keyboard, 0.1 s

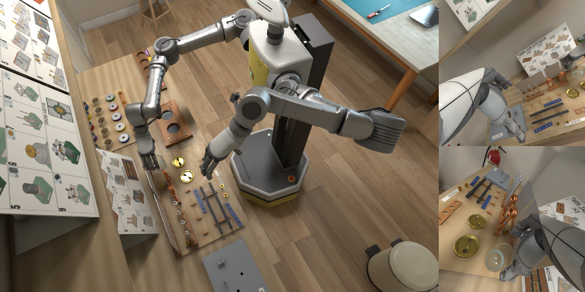R -388 1099 621, 0 100 0, 17 0 -99, 87, tips 10 -1 134, 25 102 136, 7 103 136, -11 103 132. L -58 775 416, 0 100 0, 84 0 55, 104, tips 9 10 133, 25 -112 135, 6 -113 135, -11 -113 131. Base. Camera 2061, -7 85 52, 100 8 0

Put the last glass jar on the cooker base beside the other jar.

R> d1 f5 w1 L> s1
